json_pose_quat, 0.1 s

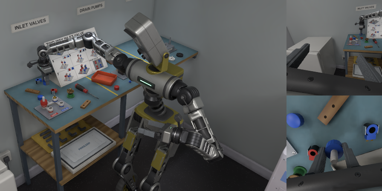R 270 -669 60, 0 0 -100, -19 -98 0, 37. L 387 229 304, 28 -96 -7, -91 -25 -34, 110. Base. Camera 1215 811 1154, -66 -49 -57, -64 76 8
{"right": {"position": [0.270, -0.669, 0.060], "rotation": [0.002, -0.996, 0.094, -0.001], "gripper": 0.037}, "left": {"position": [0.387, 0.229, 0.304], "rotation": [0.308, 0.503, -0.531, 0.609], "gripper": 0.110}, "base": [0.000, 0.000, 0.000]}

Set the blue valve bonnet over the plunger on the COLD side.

{"right": {"position": [0.283, -0.634, 0.074], "rotation": [0.003, -0.993, -0.119, 0.000], "gripper": 0.028}, "left": {"position": [0.388, 0.229, 0.304]}}
